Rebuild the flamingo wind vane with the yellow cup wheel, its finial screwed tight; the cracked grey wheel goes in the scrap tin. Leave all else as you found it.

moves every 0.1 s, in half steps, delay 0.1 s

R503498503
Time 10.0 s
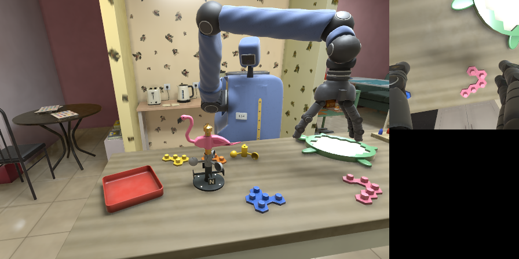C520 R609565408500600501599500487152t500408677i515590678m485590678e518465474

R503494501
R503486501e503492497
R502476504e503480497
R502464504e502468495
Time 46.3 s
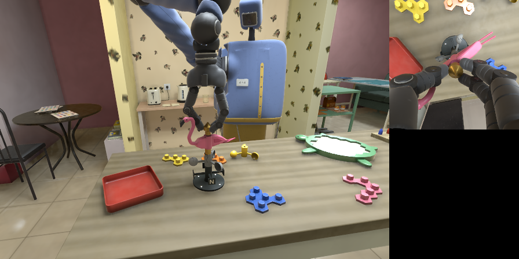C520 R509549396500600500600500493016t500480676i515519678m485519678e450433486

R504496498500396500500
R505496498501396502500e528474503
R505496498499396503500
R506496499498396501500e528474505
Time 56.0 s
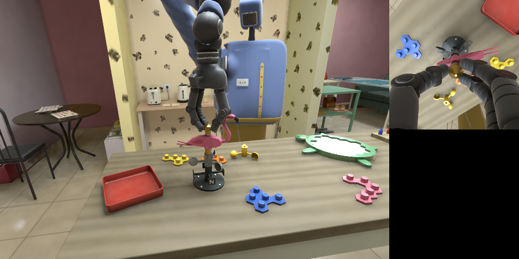C520 R510549395500600500414500551016t500480677i515519678m485519678e468415492

R502496505501400502500e498504495
R502496505501400502500e498506495
R502496505500400500500e498506496
R502496505500400500500e498504496
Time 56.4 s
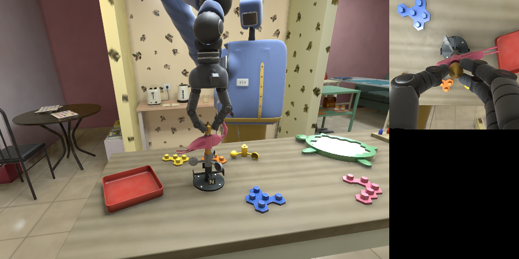C520 R510549396500600500402500481016t500480677i515519678m485519678e468415492

R502496505500400500500e498504495
R502494504501424502500e495508494
R502490504500464500500e489512494
R503488503e487512495
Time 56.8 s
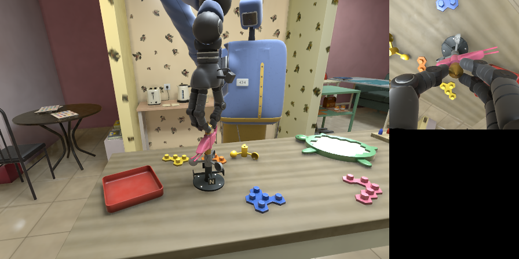C520 R510549396500600501431501428016t500480677i515519678m485519678e467416492

R502488504498500501500e493508494
hold
R503490503
R503490503500500500500i500493498
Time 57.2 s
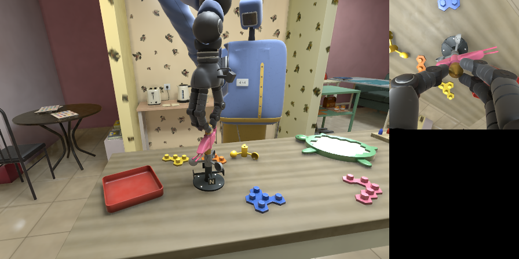C520 R510549396500600500431500428016t500480677i515519678m485520678e466417492

Rt500505498i500497499m500497499
R503492501t500499500i500500499m500500499e491512491
Rt500498500i500501500m500501500e483520488
R502496504t500497500i500503500m500502500e481522487
R503500503t500496500i500504500m500504500e483522486
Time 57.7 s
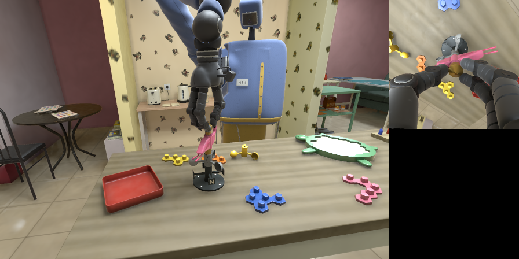C520 R510548396500600500431500428020t500478677i515521678m485521678e464418492

R503502503t500495500i500505500m500505500e483522486
R503502501500526500500t500497500m500502500e481526487
R503500501500568500500i500501500
R504498500500596500500
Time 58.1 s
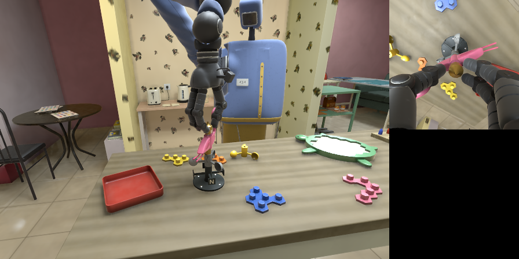C520 R510549396500600500417500445029t500474677i515526678m485525678e459423489

R504496500500604500500i500499500
R504498500500604500500t500500499
R504498500500604500500e478530486
R504498500500604500500
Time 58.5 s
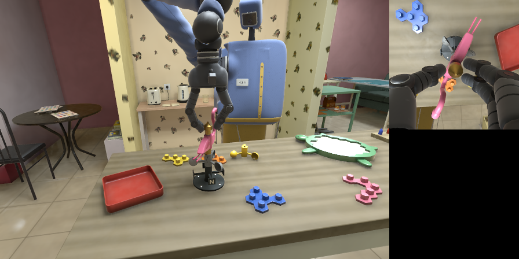C520 R510549396500600500400500507028t500474677i515525678m485525678e454428487

R503496501500604500500
R503498501500604500500e481532487
R502498499500604500500
R500496500500602500500
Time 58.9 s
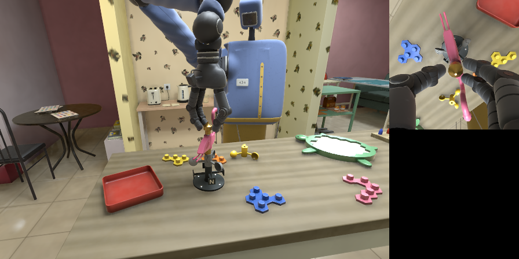C520 R510549396500600500433500574028t500474676i515525678m485525678e450434485

R501498502500600500500e484526490
R501498502498600501500
R502498504500600500500
R502498504500600500500e486526489
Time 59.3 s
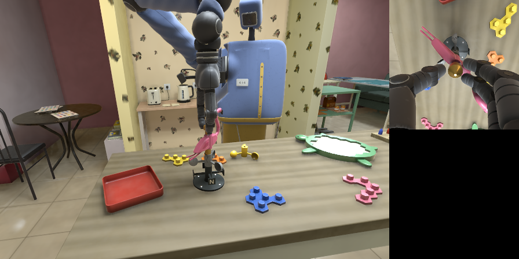C520 R510549395500600500500500600028t500474676i515525678m485525678e447439484

R501498502500600500500
R501496502500598500500
R502498504500600500500e490524492
R502496504500600500500
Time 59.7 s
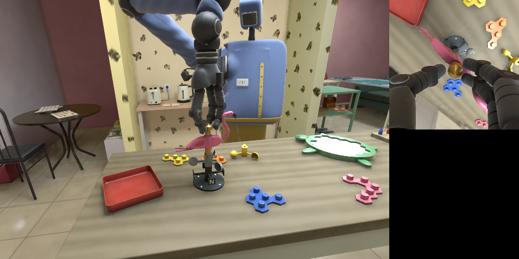C520 R509549395500600500566500575028t500474676i515525678m485525678e444444482

R502496505500600500500
R502498505500598500500e490522492
R502498504500596500500
R503498503500592500500e498506496
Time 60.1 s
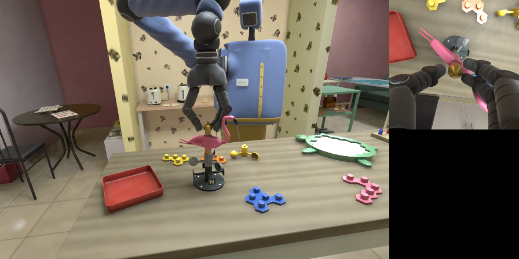C520 R509549396500600500599500513028t500474676i515525678m485525678e442448481

R504498505500592500500e503490503
R504496505500592500500
R504496505500592500500e495510498
R502498504500592500500
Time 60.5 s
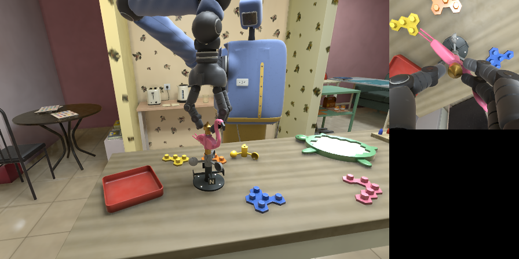C520 R509549396500600500586500448028t500474676i515525678m485525678e442447481

R502498504498592501500e497506499
R504498505498592501500e497504499
R506496504500592500500e500500500
R506496504499592498500e505492502
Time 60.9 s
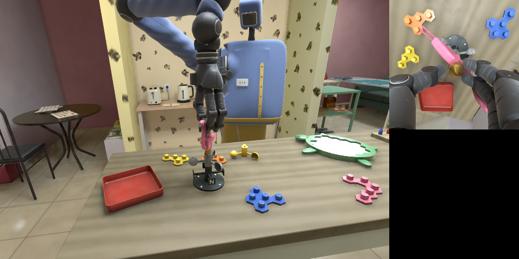C520 R509549397499600500535500406028t500474676i515525678m485525678e441448481

R505496502499596498500e503496501
R505496502500592500500t500503500i500496500m500495500
R503498503500560500500t500504500i500495500e498506496
R503498503500524500500t500504500i500495500m500495500
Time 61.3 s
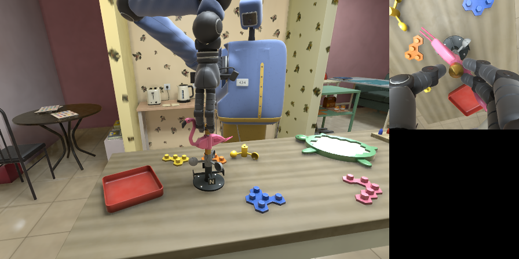C520 R510549397500600501471501404025t500475676i515523678m485522678e442448481

R503496503t500504500i500495500m500494500e503492503
Rt500504501i500500499m500498500
Rt500499500i500498499
Rt500503498i500496498m500496498
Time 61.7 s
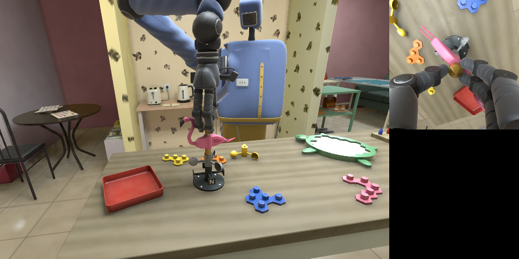C520 R510549397500600501466501406019t500479677i515521678m485520679e443446481

R503498503500494500500t500506497i500493498m500493497
R503496503500460500500e509482505
R502496504500422500500
R501496502498404501500t500506498i500494498e512476508
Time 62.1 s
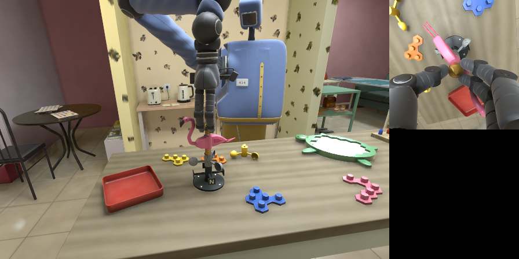C520 R509549396500600501494501400017t500479676i515520678m485519678e444443482

R501496502498400501500t500507498i500493498m500493498
R503496501500400500500t500508498i500492498e515480504
R502496499501400502500
R502496499501400502500t500508497e517480503
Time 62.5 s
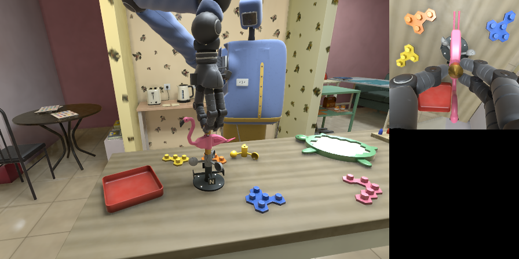C520 R509549396500600500554500416017t500480676i515519678m485518678e446439484

R504496498500400500500
R504496498500400500500e516480506
R504496498500398500500
R504496500498400501500e520478504
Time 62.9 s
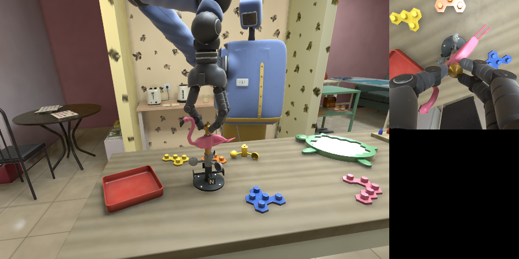C520 R509549396500600500596500473016t500479676i515519678m485518678e449434485

R504496500498400501500
R504496500500396500500e522478505
R506496499501396502500
R506496499499396503500
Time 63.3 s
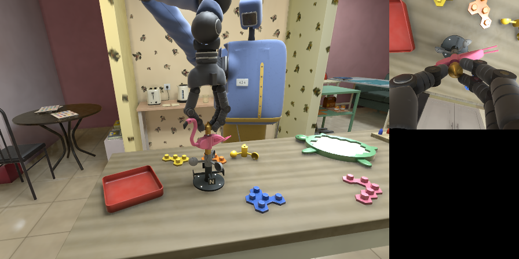C520 R509549395500600500589500546016t500479676i515519678m485518678e454429487

R507496501500396500500e524476505
R505496502500394500500
R505496502500396500500e527474507
R507498501500396500500
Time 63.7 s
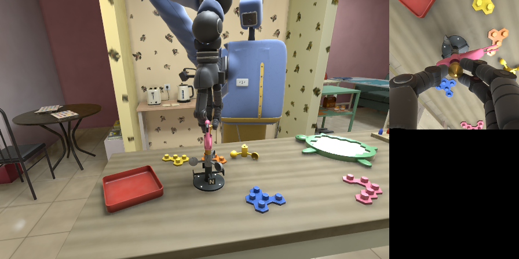C520 R510549395500600500533500594016t500479676i515519678m485518678e460423489

R508496503500396500500
R506496504498396501500e529476506
R506496504498398501500
R506496504500400500500e512492503
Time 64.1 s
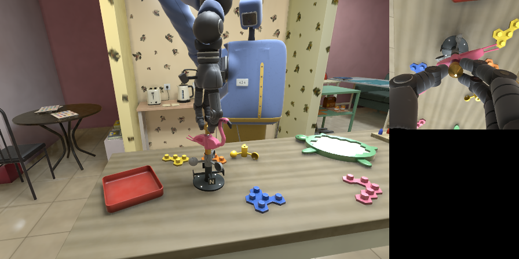C520 R510549395500600500460500591016t500479676i515519678m485518678e466417491

R506496504500400500500e499504498
R504496505500400500500e492506497
R504496505500400500500e494504496
R504496505500400500500e494506496
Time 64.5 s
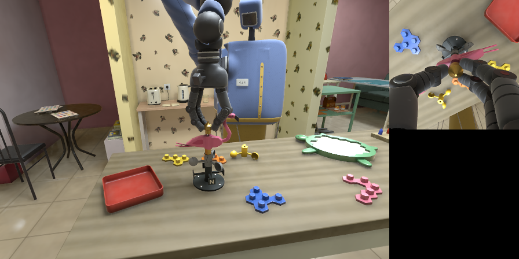C520 R510549396500600500409500541016t500480676i515519678m485518678e469415492

R504496505500400500500e496506495
R502496505500400500500e496506495
R502496505500400500500e496506495
R502498505500400500500e496508495
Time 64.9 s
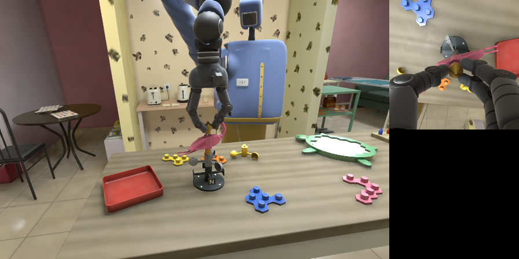C520 R510549396500600500405500470016t500480676i515519678m485518678e468415492

R502496504500412500500e493508494
R502492504500448500500e488512492
R503488503e486514493
Re490512493
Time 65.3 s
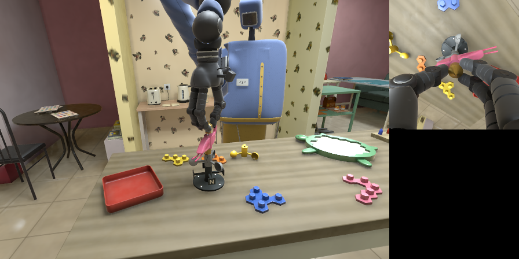C520 R510548396500600500431500428016t500480676i515519678m485518678e467415493

hold
hold
hold
R503474503e490508498
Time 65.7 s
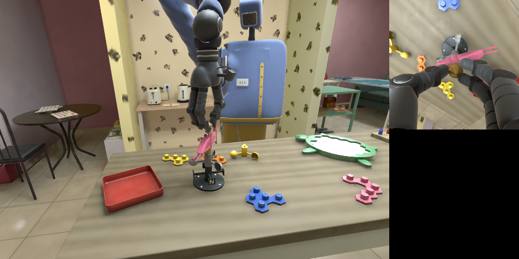C520 R510548396500600500431500428016t500480676i515519678m485518678e466416492

R502454504e478512501
R496450506500504500500e469516503
R486464508500506500500e462524499
R467490515501510502500e442544498
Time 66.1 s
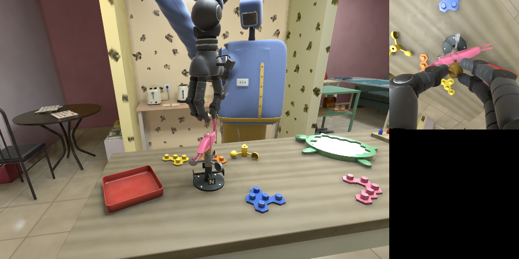C520 R509540397501600500430500429016t500480676i515519678m485518678e462417494

R448518521501514502500e417566496
R431544527502520499500e408576500
R424556530502524499500e418564508
R426566531501526502500e433554513
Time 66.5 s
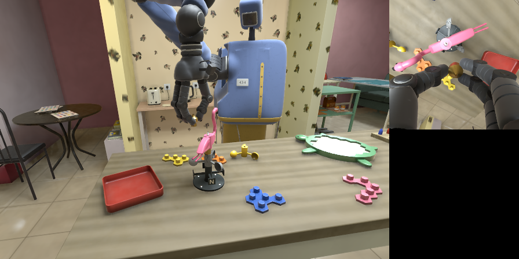C520 R497545401501600500422501438016t500480676i515519678m485518678e446428495

R434570530499526503500e438554513
R442576526500526500500i500492497e428580506
R446582522500526500500e432586500
R455594518501526502500e449574494
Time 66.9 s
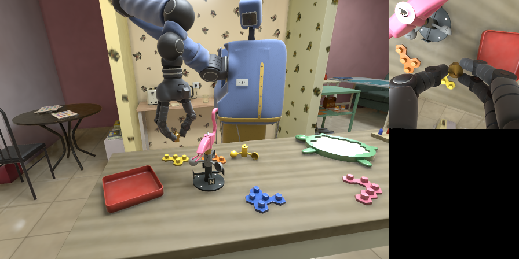C520 R481564407501600500410501456016t500480676i515519678m485518678e428446498

R471596513501522502500e466564487
R491592509500514500500e465578481
R500580504498506501500e469578479
R502564504498502501500e483556481
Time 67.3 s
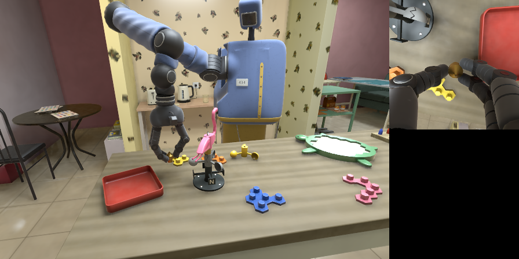C520 R477583408500600501406500466016t500480676i515519678m485518678e421460495

R503548503
R503532503
R503524503
R503512501
